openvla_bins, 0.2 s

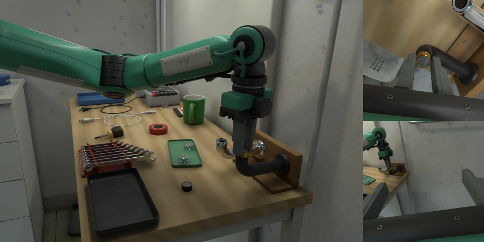R -107 25 27, 74 -14 66, 68 17 -72, 110. L 129 55 621, -2 95 32, 75 -20 64, 23. Camera 354, 1 -95 -32

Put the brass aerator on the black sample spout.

128 128 128 128 128 128 255 128 128 128 128 135 131 0
